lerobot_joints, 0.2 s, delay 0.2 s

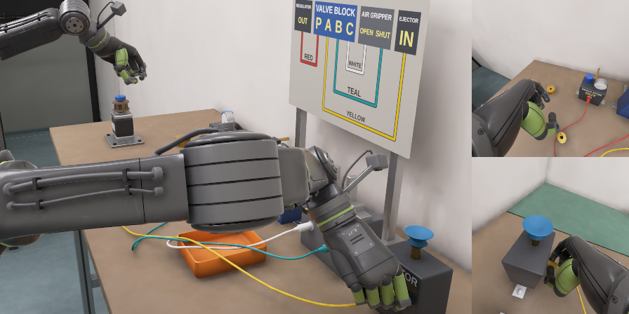R joints 105 47 -123 85 -114 90 -27, 555 -430 45, 33 -11 -94, -29 -96 1, 1, tips 16 35 106, 18 57 108, 7 45 63, -10 43 56, -22 42 51. L joints 105 67 -84 97 71 -74 78, 565 355 232, 26 -34 -90, -80 -60 0, 13, tips 17 -27 106, 17 -67 107, 7 -44 74, -10 -40 66, -21 -39 60. Torso joints 380. Base. Camera 9 -782 508, 56 75 -36, 80 -60 0
{"right_j1.pos": 105.4, "right_j2.pos": 46.5, "right_j3.pos": -123.1, "right_j4.pos": 84.6, "right_j5.pos": -114.0, "right_j6.pos": 90.4, "right_j7.pos": -27.2, "right_grip.pos": 1, "right_thumb_x.pos": 16.1, "right_thumb_y.pos": 35.4, "right_thumb_z.pos": 105.6, "right_index_x.pos": 18.4, "right_index_y.pos": 57.3, "right_index_z.pos": 107.9, "right_middle_x.pos": 6.8, "right_middle_y.pos": 45.3, "right_middle_z.pos": 63.1, "right_ring_x.pos": -10.4, "right_ring_y.pos": 42.7, "right_ring_z.pos": 56.2, "right_little_x.pos": -21.8, "right_little_y.pos": 41.6, "right_little_z.pos": 51.0, "left_j1.pos": 104.9, "left_j2.pos": 66.6, "left_j3.pos": -84.5, "left_j4.pos": 97.4, "left_j5.pos": 71.2, "left_j6.pos": -73.7, "left_j7.pos": 77.5, "left_grip.pos": 14, "left_thumb_x.pos": 17.5, "left_thumb_y.pos": -27.0, "left_thumb_z.pos": 106.5, "left_index_x.pos": 17.3, "left_index_y.pos": -66.6, "left_index_z.pos": 107.3, "left_middle_x.pos": 6.5, "left_middle_y.pos": -43.6, "left_middle_z.pos": 74.3, "left_ring_x.pos": -9.9, "left_ring_y.pos": -40.3, "left_ring_z.pos": 66.2, "left_little_x.pos": -21.0, "left_little_y.pos": -38.8, "left_little_z.pos": 59.8, "t1.pos": 380.4, "forward.pos": 0.0, "left.pos": 0.0, "turn_left.pos": 0.0}

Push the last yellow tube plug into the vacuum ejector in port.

{"right_j1.pos": 105.8, "right_j2.pos": 47.5, "right_j3.pos": -123.1, "right_j4.pos": 86.4, "right_j5.pos": -114.7, "right_j6.pos": 90.6, "right_j7.pos": -26.5, "right_grip.pos": 0, "right_thumb_x.pos": 16.1, "right_thumb_y.pos": 34.2, "right_thumb_z.pos": 105.9, "right_index_x.pos": 18.4, "right_index_y.pos": 58.1, "right_index_z.pos": 107.9, "right_middle_x.pos": 6.8, "right_middle_y.pos": 45.2, "right_middle_z.pos": 63.2, "right_ring_x.pos": -10.6, "right_ring_y.pos": 42.6, "right_ring_z.pos": 55.8, "right_little_x.pos": -21.2, "right_little_y.pos": 41.7, "right_little_z.pos": 51.3, "left_j1.pos": 104.9, "left_j2.pos": 66.7, "left_j3.pos": -84.5, "left_j4.pos": 97.6, "left_j5.pos": 71.2, "left_j6.pos": -73.7, "left_j7.pos": 77.6, "left_grip.pos": 14, "left_thumb_x.pos": 16.7, "left_thumb_y.pos": -27.1, "left_thumb_z.pos": 106.5, "left_index_x.pos": 17.2, "left_index_y.pos": -67.3, "left_index_z.pos": 108.0, "left_middle_x.pos": 5.7, "left_middle_y.pos": -43.6, "left_middle_z.pos": 74.2, "left_ring_x.pos": -9.9, "left_ring_y.pos": -40.4, "left_ring_z.pos": 65.7, "left_little_x.pos": -21.1, "left_little_y.pos": -39.2, "left_little_z.pos": 59.4, "t1.pos": 380.4, "forward.pos": 0.2, "left.pos": -0.1, "turn_left.pos": 0.1}
